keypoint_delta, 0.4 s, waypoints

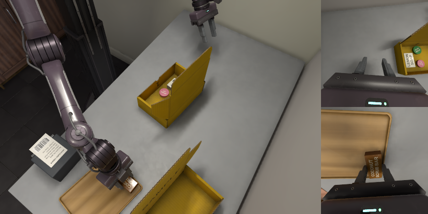R -117 806 163, 21 97 -14, 61 -2 80, 42. L 215 668 728, 36 83 -43, -76 0 -65, 44. Base. Camera 834, 1 87 50, 100 -1 0

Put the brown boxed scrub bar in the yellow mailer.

R501445508500499504495500496 L500500500501500500501500500 B500500500
